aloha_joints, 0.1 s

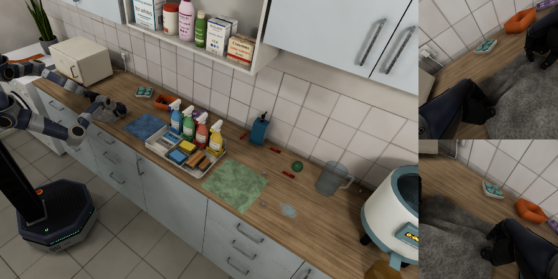R joints 16 58 -74 64 47 -50 27, 614 13 19, -4 15 -99, 92 39 2, 9, tips 16 34 125, 15 73 125, 6 43 74, -10 40 66, -21 39 60. L joints 50 64 -104 101 24 -68 89, 520 165 18, 7 -15 -99, -94 -34 -2, 0, tips 16 -37 125, 16 -54 126, 6 -45 63, -10 -43 56, -22 -42 51. Torso joints 636. Base. Camera 334 -1471 1197, 41 58 -70, 85 -52 7
[0.864, 1.115, -1.816, 1.758, 0.416, -1.188, 1.555, 0.00, 0.016, -0.037, 0.125, 0.016, -0.054, 0.126, 0.006, -0.045, 0.063, -0.010, -0.043, 0.056, -0.022, -0.042, 0.051, 0.274, 1.019, -1.293, 1.113, 0.826, -0.876, 0.464, 0.09, 0.016, 0.034, 0.125, 0.015, 0.073, 0.125, 0.006, 0.043, 0.074, -0.010, 0.040, 0.066, -0.021, 0.039, 0.060, 0.636, 0.000, 0.000, 0.000]

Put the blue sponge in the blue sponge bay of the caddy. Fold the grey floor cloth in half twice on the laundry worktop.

[0.862, 1.112, -1.820, 1.752, 0.417, -1.186, 1.554, 0.00, 0.016, -0.054, 0.119, 0.019, -0.037, 0.120, 0.006, -0.045, 0.063, -0.010, -0.044, 0.056, -0.021, -0.041, 0.052, 0.268, 1.018, -1.294, 1.101, 0.832, -0.879, 0.460, 0.05, 0.015, 0.038, 0.124, 0.015, 0.074, 0.125, 0.006, 0.043, 0.075, -0.010, 0.041, 0.065, -0.021, 0.039, 0.060, 0.635, 0.000, 0.000, 0.000]
